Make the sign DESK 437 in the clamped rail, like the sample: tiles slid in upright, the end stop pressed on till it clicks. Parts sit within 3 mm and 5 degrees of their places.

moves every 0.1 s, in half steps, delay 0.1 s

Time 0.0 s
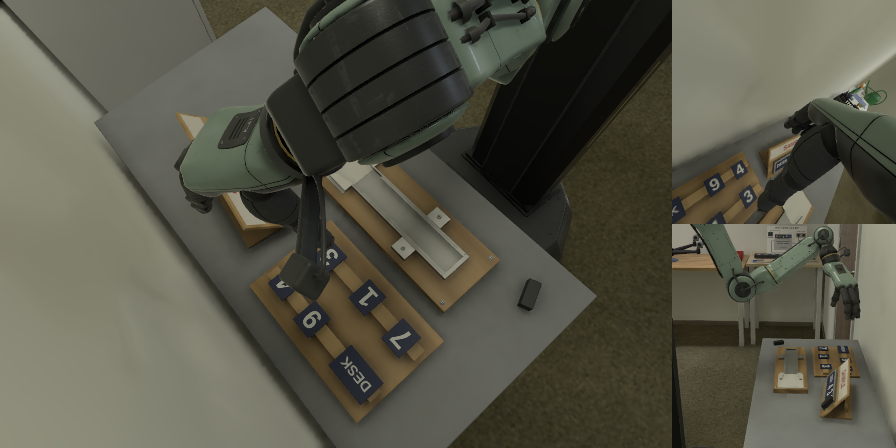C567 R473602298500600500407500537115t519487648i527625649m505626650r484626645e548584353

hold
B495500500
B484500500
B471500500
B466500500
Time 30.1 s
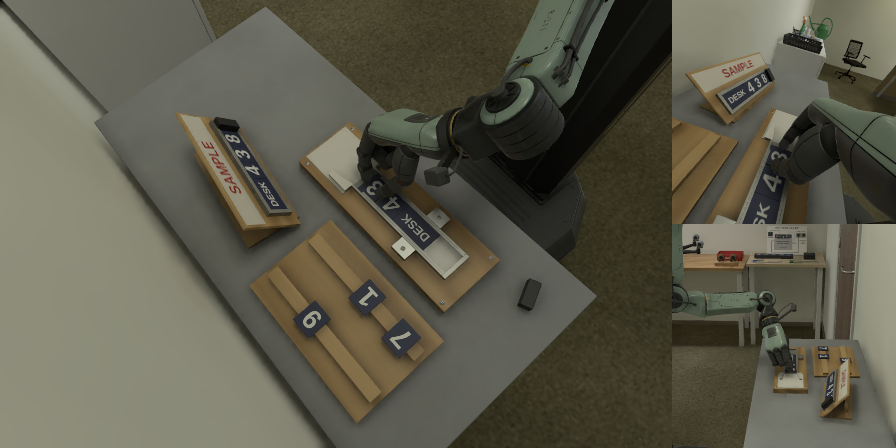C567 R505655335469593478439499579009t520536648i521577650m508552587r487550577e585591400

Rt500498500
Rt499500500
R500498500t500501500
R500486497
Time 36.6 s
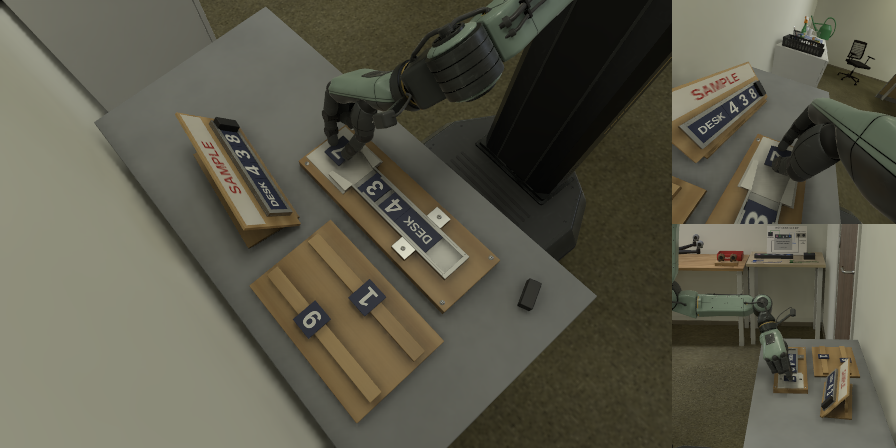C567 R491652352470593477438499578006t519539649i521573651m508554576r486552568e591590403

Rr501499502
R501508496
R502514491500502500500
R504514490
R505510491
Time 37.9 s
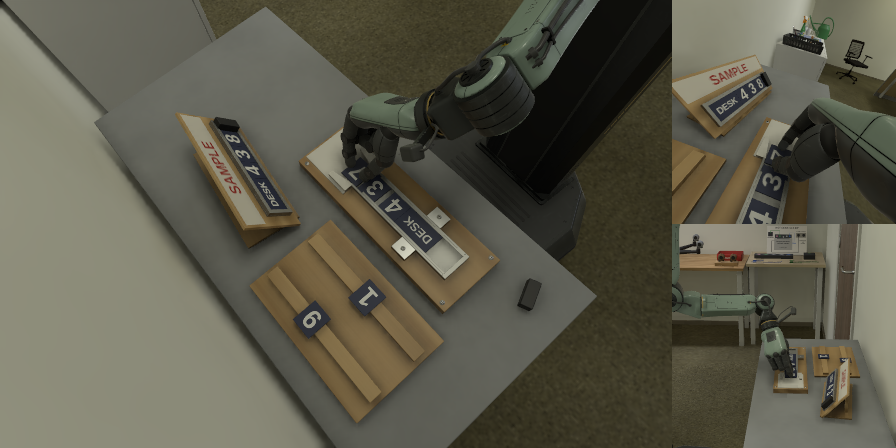C567 R499655341469593478439499579005t520540649i521574651m509553578r487551570e587591402

R525502469t500506498i501492497m500499502r500500501
R517502481t500499499i500499499m500498505r500499506
R508502491t499495500i499504500m499499510r500498509
R501500499497500497500t499494500i499505500r500498508
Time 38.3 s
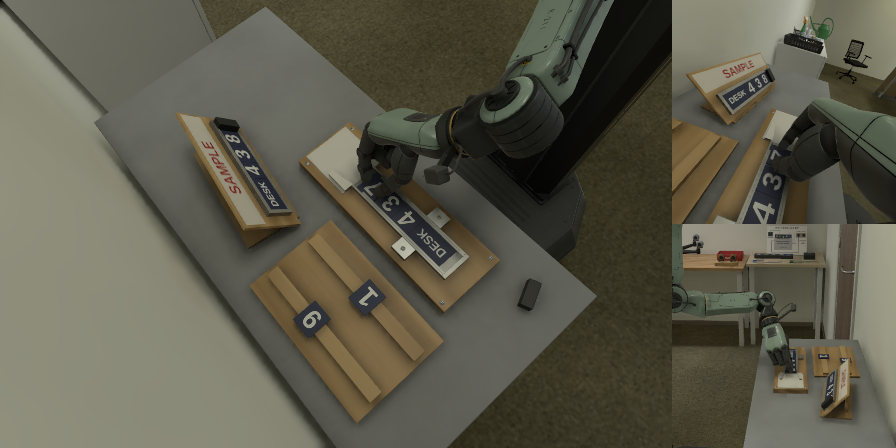C567 R505655335469593478439499579005t520539649i521574650m509553580r487550571e585591400

R497498500490500491500t499494501i499505500m500500506r500499505
R497494500482500484500t500495500m500500503
R503494497487498488500t500499500
R509498492
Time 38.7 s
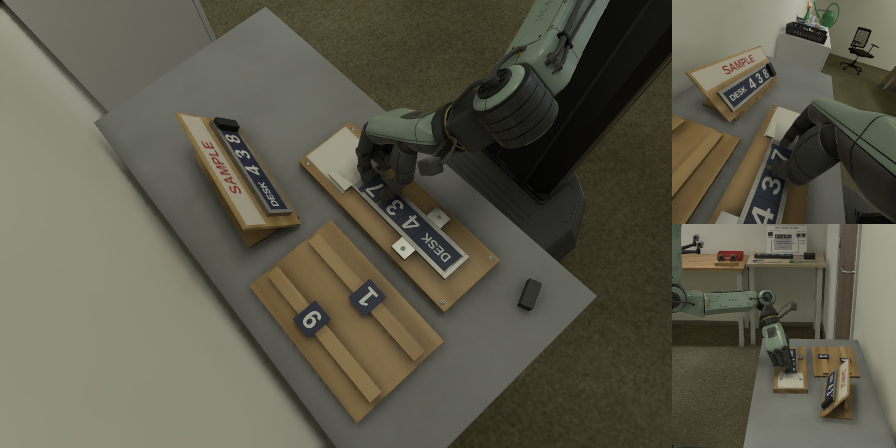C567 R505655334476592471439509579014t519533649i520579650m508552589r487549579e586591401

R509500490t500501500i500499500
R506500490
R505500494
hold
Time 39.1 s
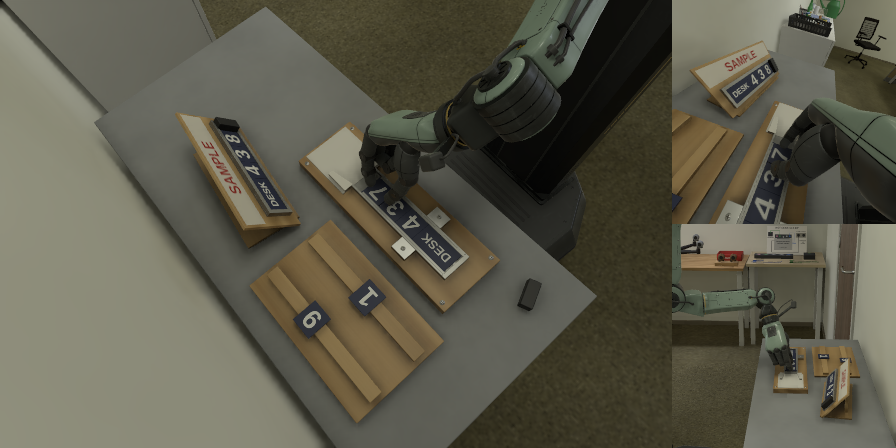C567 R507655332477592469439511578013t519533649i520579650m508552589r487549580e586591401

hold
hold
R500486500
R501472499t500499500i500501500
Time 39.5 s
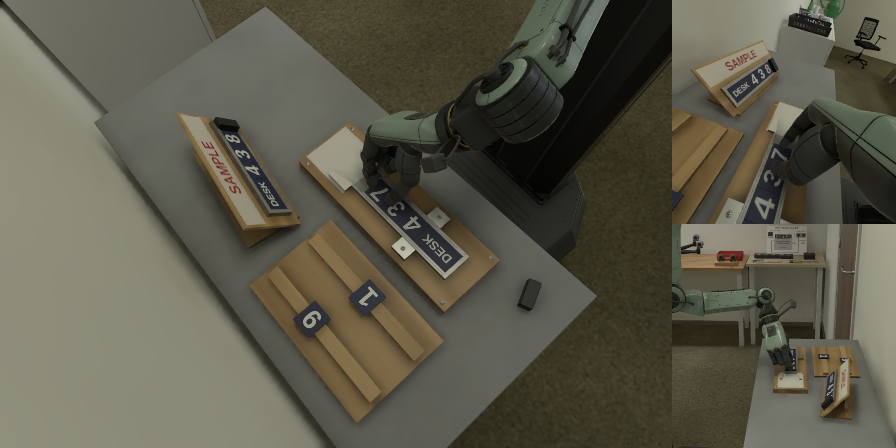C567 R507655332477592469439511578013t519533649i520579650m508552589r487549580e586591401

R512470492t500495500i499505500
R526478483500496500500
R534488474503492500500
R540496466504488501500
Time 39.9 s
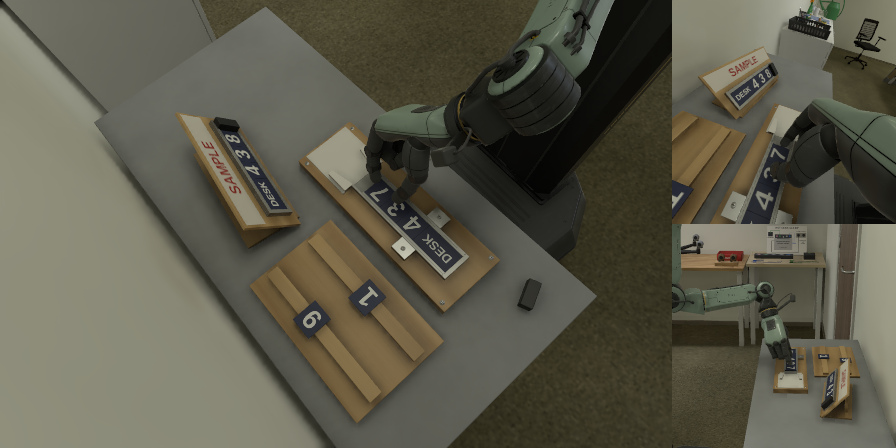C567 R509649330477592469438511578017t519530649i520582650m508552589r487549580e586591402

R555500455504484504500
R570500445504480504500
R580500440504480501500
R583500437504480501500
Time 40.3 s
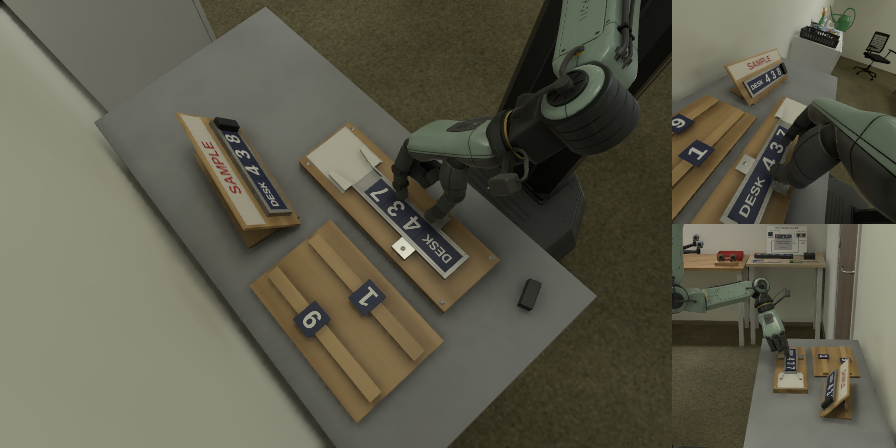C567 R522648320478593470429506570020t519528649i520584650m508552589r487549580e584591401

R581500435504480501500
R581502435504480501500
R581500435504480501500
R578500438504480501500
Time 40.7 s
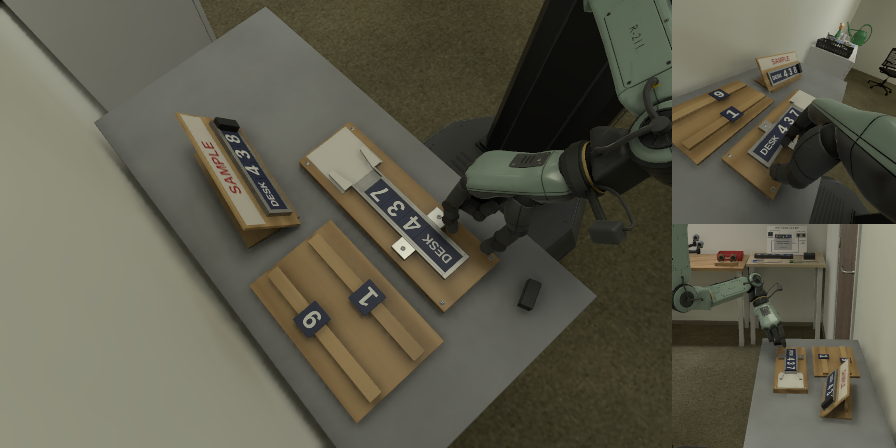C567 R540648306480593470420502559020t519528649i520584650m508552589r487549580e581591394

R566500449504482501500
R551502460503486500500
R538506469501490499500
R531512477500494500500
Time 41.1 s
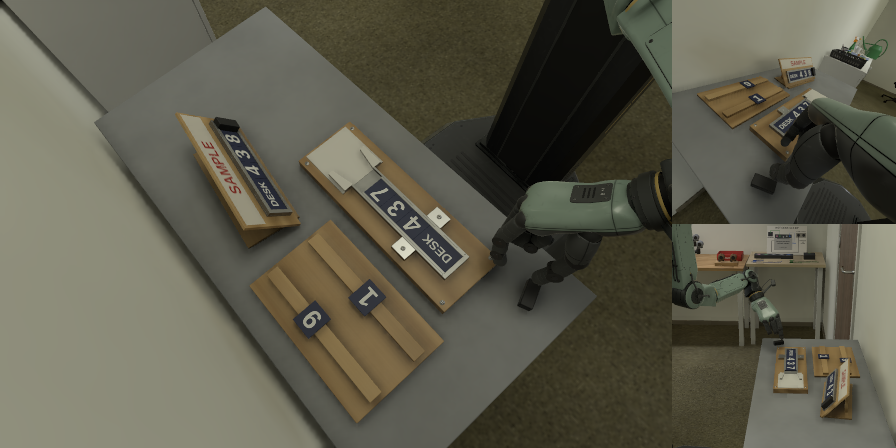C567 R555649295482594471413498549020t519528649i520584650m508552589r487549580e582591385

R523518483500496500500
R516522488
R507514493
R503504497
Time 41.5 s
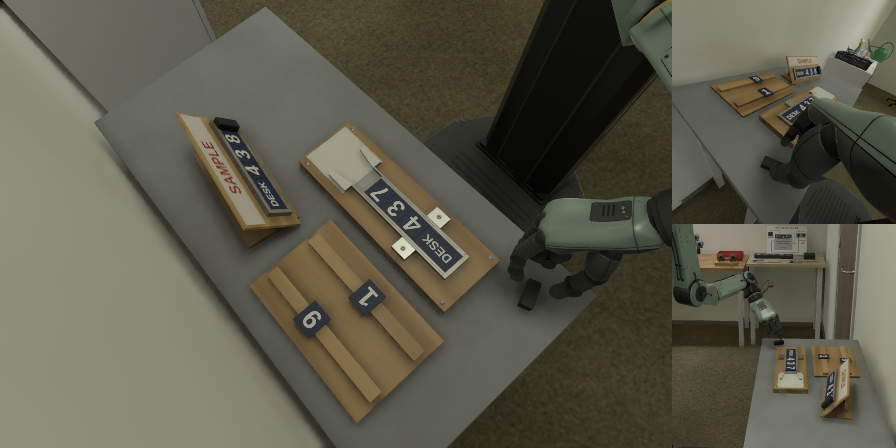C567 R560652291482594471411497546020t519528649i520584650m508552589r487549580e584590381

hold
hold
R499512501500504500500
R499524501500506500500
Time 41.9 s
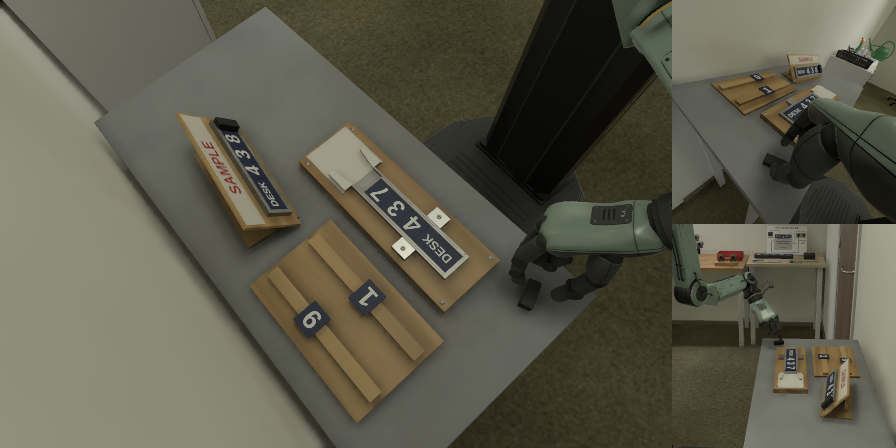C567 R560653291483594471411498546020t519528649i520584650m508552589r487549580e584590381

R500526500
R500524500t500503500i500497500
R500518500t500506500i501494500
R500510500i501493500
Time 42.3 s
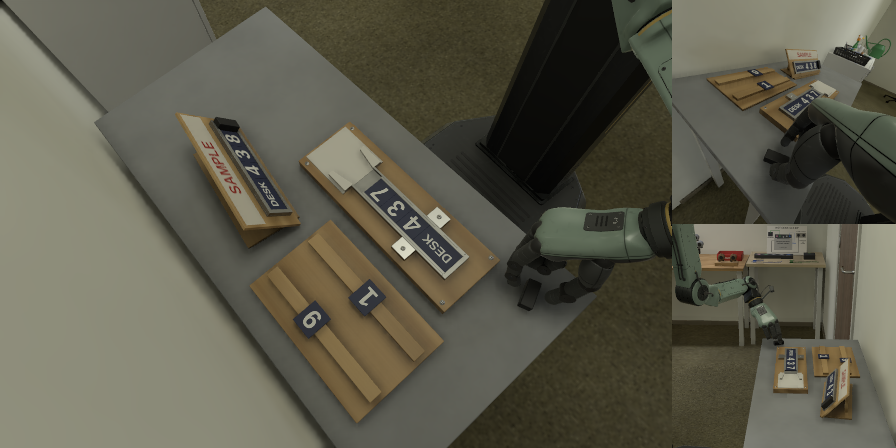C567 R560658291482594471412498548019t519529649i520583650m508552589r487549580e584590379

R500504500t500505500i501493500
Rt500504500i500494500
Rt500504500i500494500
R500500500t500504500i501494500
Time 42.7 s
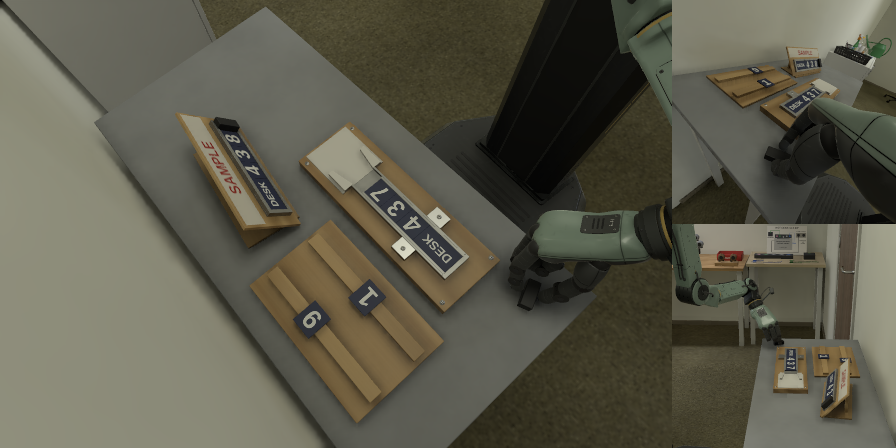C567 R560660291482594471412498548008t519536649i521574651m508552589r487549580e584590379

Rt500501500i500497499
Rt500505499i501494498m500500499r500500499
Rt501510497i502490496m500500496r500500496
Rt501514496i502488496
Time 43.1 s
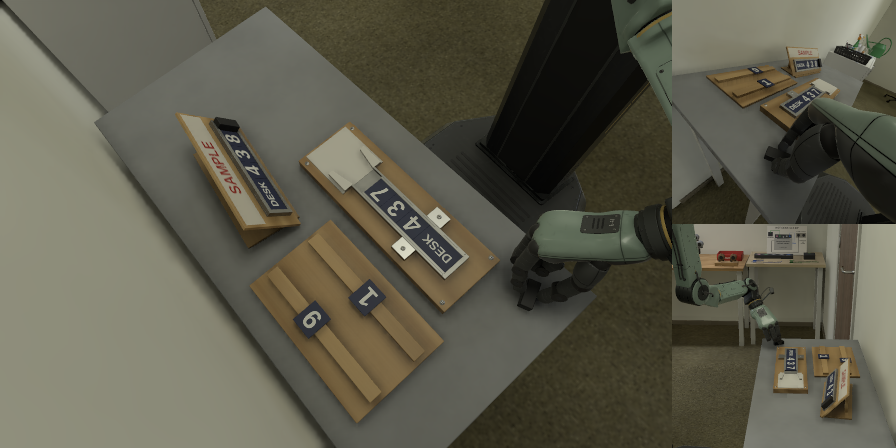C567 R560660291482594471412498548006t519537649i521571650m508552589r487549579e584590379

Rm500500496r500500496
Ri502487496m500500496r500500497
R500496500t502513496m500500496r500500497
R500484500m500500496r500501497
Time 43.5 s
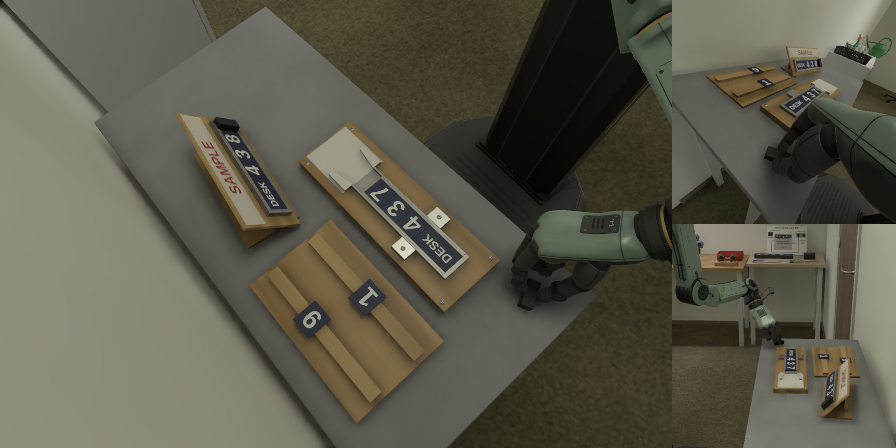C567 R560660291482594471412498548004t519538649i522571650m508552585r487549575e584590379

R499468501
R495452506m500500496r500501497
R485446514500502500500
R468462528500506500500m500501497r500501497
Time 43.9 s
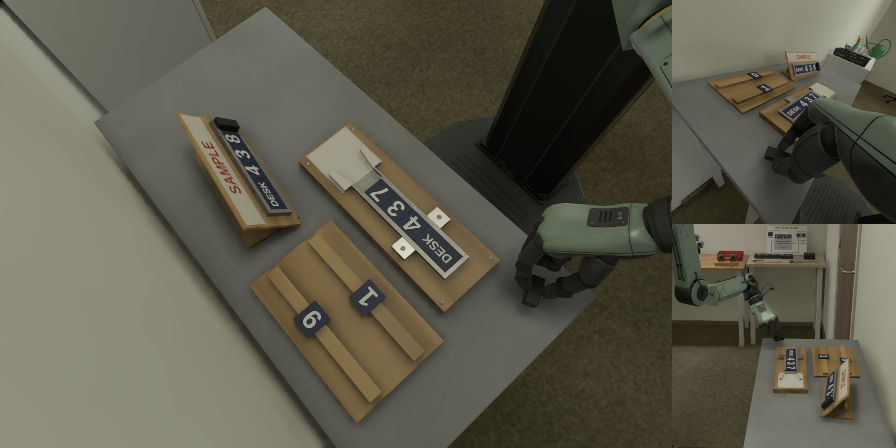C567 R560653291482594471412498548004t519538648i522571650m508553579r486550571e584590381

R450484541500510500500
R433496555500514500500
R420500566500516500500
R418502572501514501500
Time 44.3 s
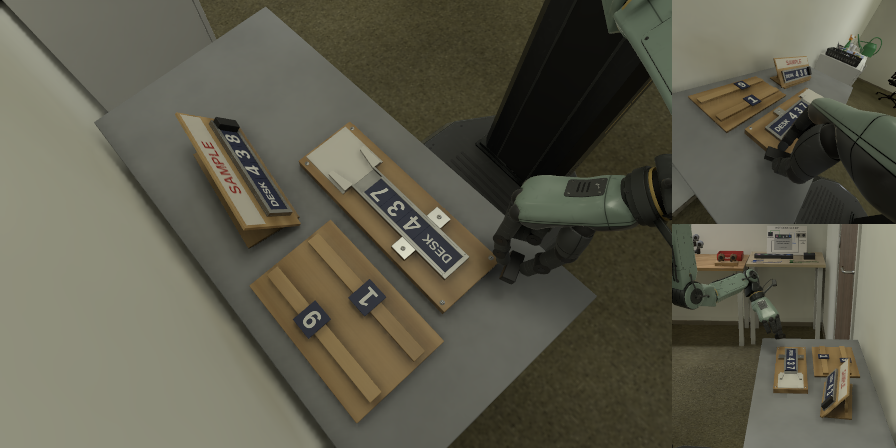C567 R550648300481594472416499554005t519538648i522571650m508553577r486551568e582591388

R417500573500514503500
R417500570500516503500
R417500570500516503500
R417500570500516503500
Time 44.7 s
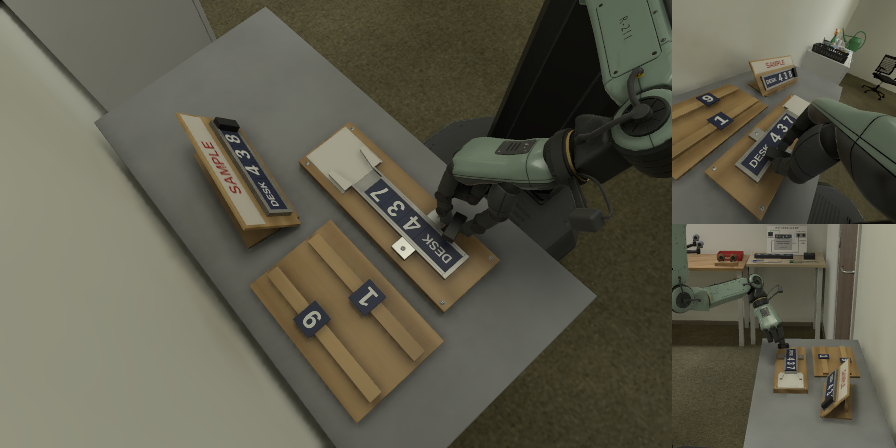C567 R531648316478594474422499563005t519538648i522571650m508554577r486551568e582591399

R417500570500516503500
R417500573500516503500
R418500572500516503500
R425500564501514501500
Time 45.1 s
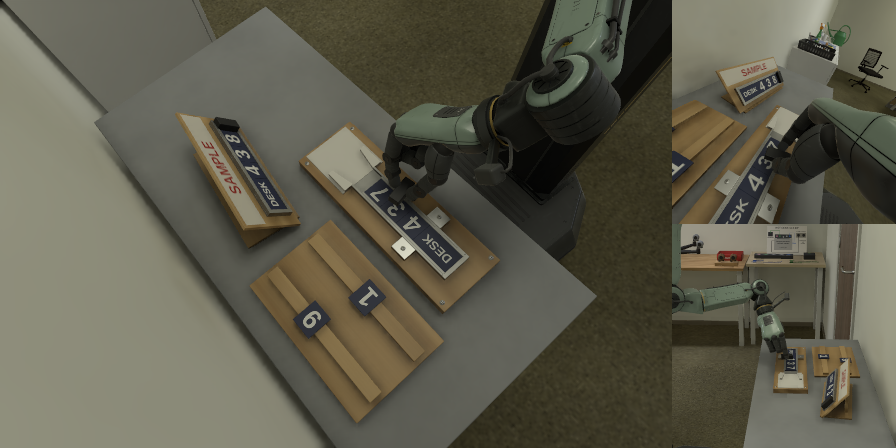C567 R513648331475594477430499571005t519538648i522571650m508554577r486551568e586590404

R433500555503512503500
R447504544502510504500
R461508532500508503500
R473516522
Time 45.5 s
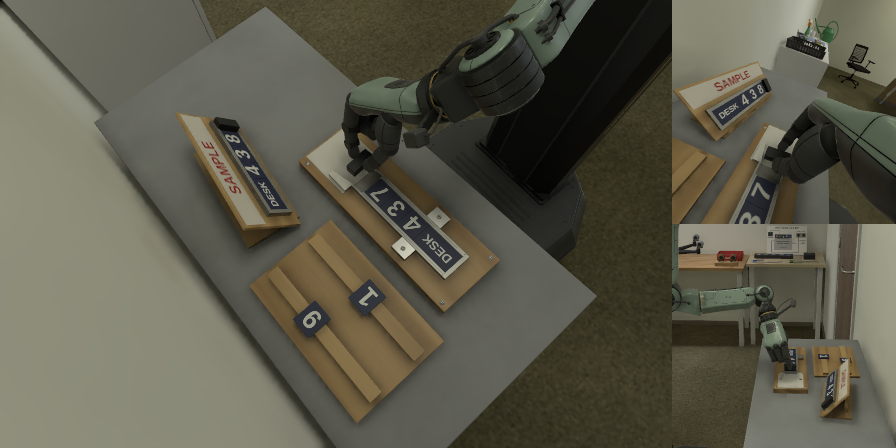C567 R498648344473594479436499577005t519538648i522571650m508554577r486551568e589590403

R481520515
R491514508
Rt503513496m500501499r500501499
R500500500
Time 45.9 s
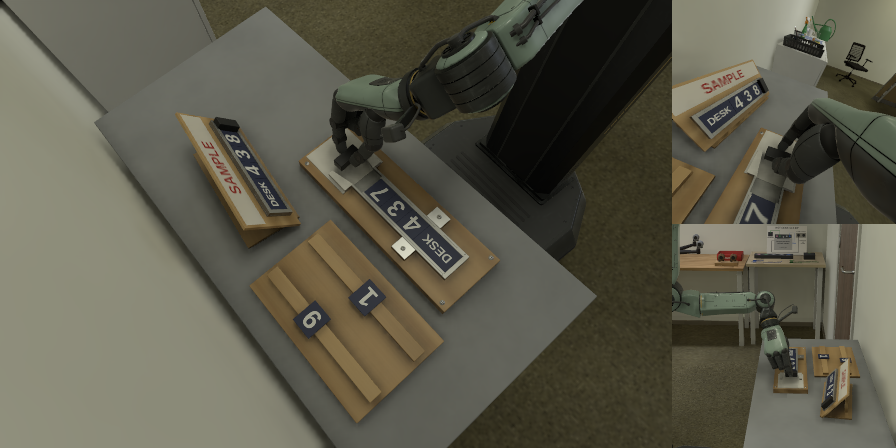C567 R494651348473594480438499578005t519538648i522571650m508554577r486551568e589590402

hold
R501502501
R507506498500502500500
R511510494
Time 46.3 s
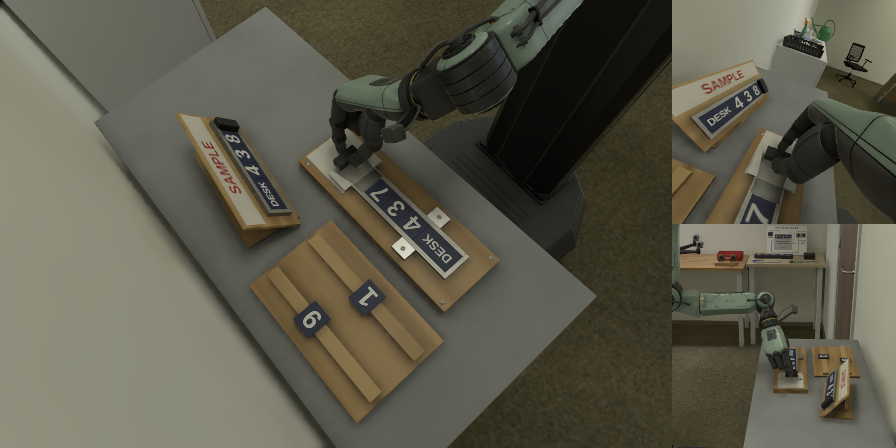C567 R494652348472594480438499578005t520538648i522571650m508555576r486552567e589590402

R513508488500502500500
R515506484
R516504479
R519502479
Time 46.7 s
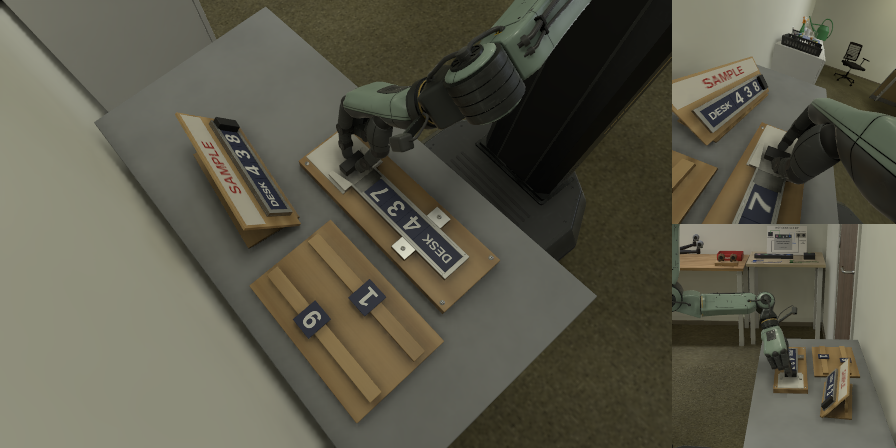C567 R497653345472594480439498579005t520538648i522571650m508555576r486552567e588590402

R519502479
R516500482
R513500485
R511500488
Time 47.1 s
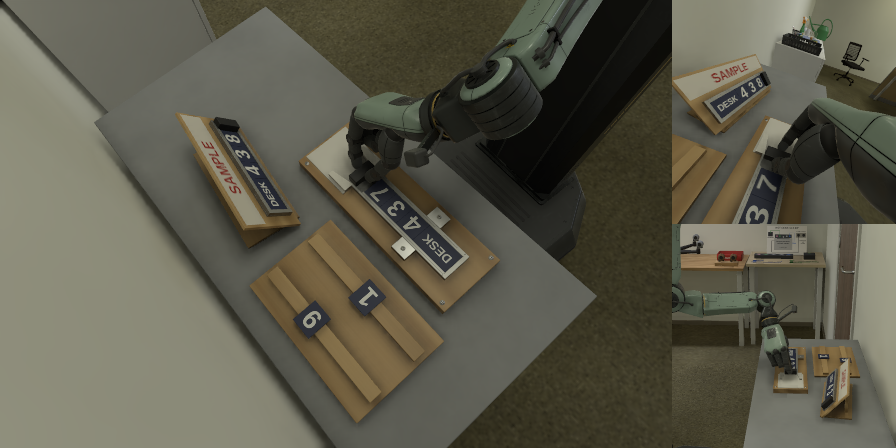C567 R501654341472594480439498579005t520538648i522571650m508555576r486552567e587591401

R505502494
R501504499t502510497i501491497
Rt500503499i500497499
Rt500499500i500501500
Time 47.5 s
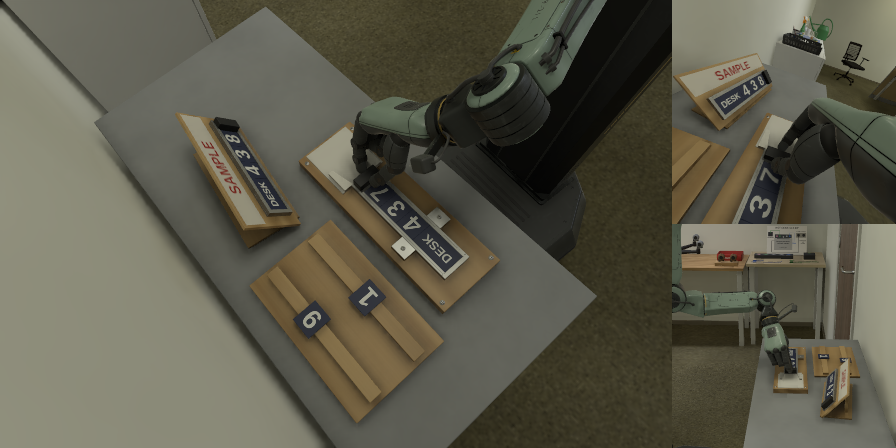C567 R502654339472594480439498579006t520538648i522571650m508555576r486552567e586591400

R500500500
Ri500501500
Rt500499500i500501500
Rt500497500i499503500
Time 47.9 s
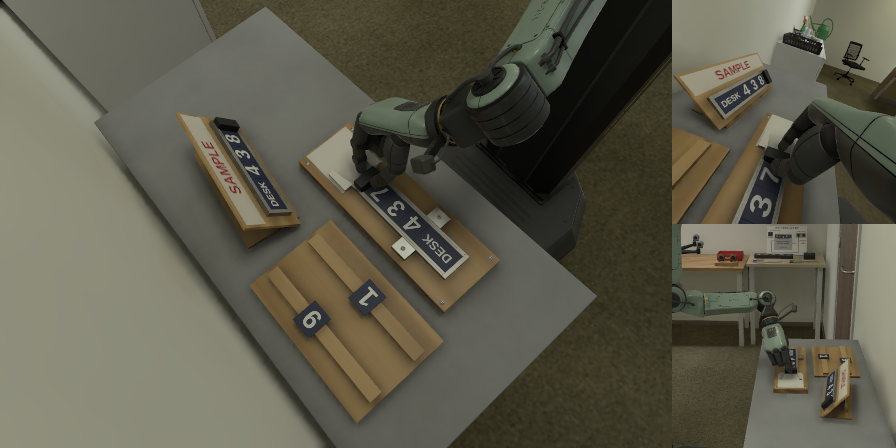C567 R502654339472594480439499579008t520536648i522572650m508555576r486552567e586591400

Rt500495500i499506500m500498503r500499504
Ri499506500m500499504r500498506
Rt500499500m500499509r500499506
Rt500502500m500501506r500499507
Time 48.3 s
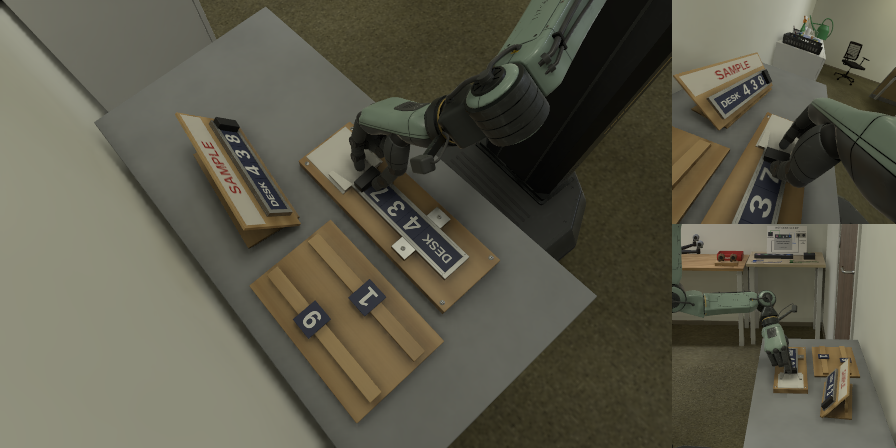C567 R502654339472594480439499579015t520531648i521577650m508553578r487550571e586591400

R500492500m500500503r500499506
R501486499m500500503r500499505
R503482497m500500503
R504482493
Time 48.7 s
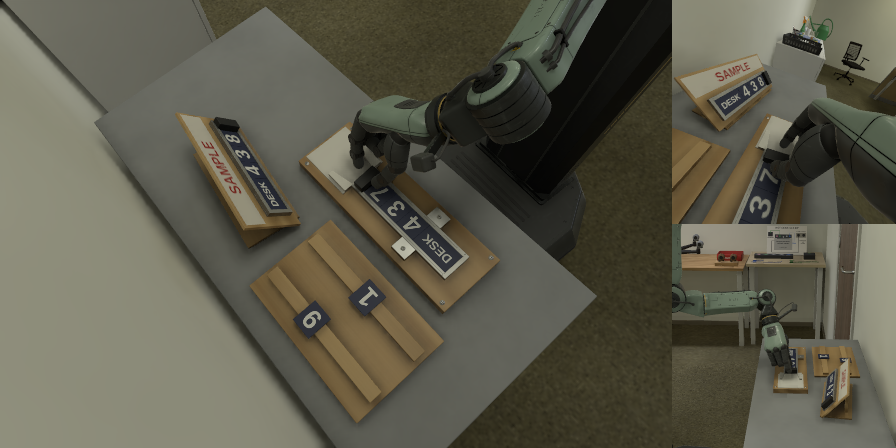C567 R502653339472594480439499579014t520533648i520579650m508553585r487549578e586591401

R507488483m500500503
R511496475
R513502477
R510502482m500500501
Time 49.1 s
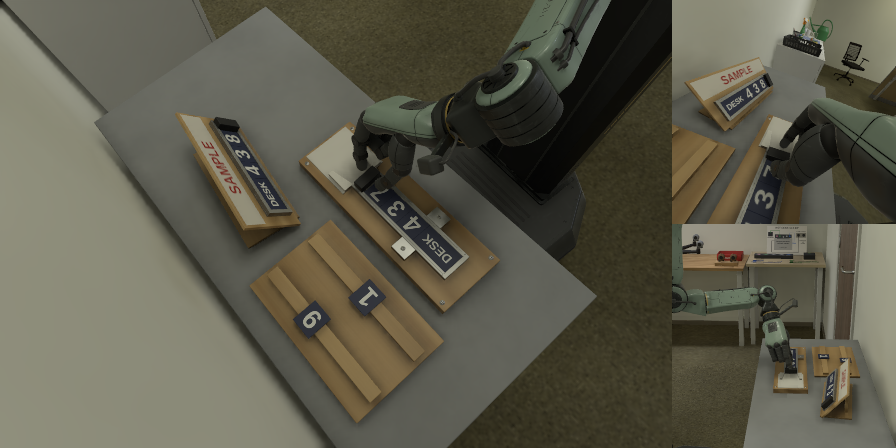C567 R504650336472594480439498579014t520533648i520579650m508553588r487549579e585591399

hold
R500500497
hold
R500500500
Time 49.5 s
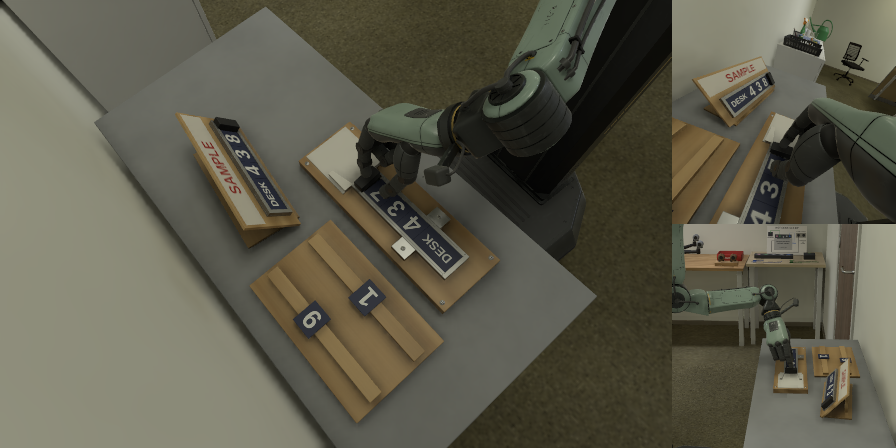C567 R505651333472594480439498579014t520533648i520579650m508553589r487549579e584591398

hold
R500504500
R500510500
R500512500
R500512500
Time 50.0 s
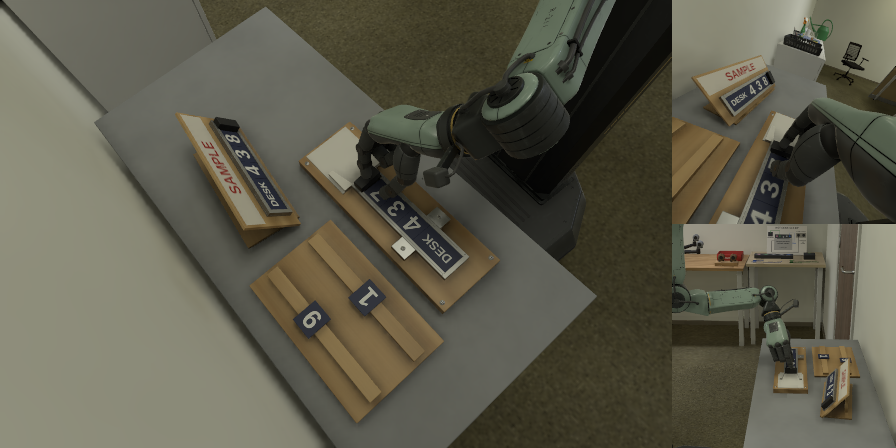C567 R505652334472594480439498579013t520533648i521579650m508553589r487549579e584591398

R500516500
R501520499
R500522497
R500524497
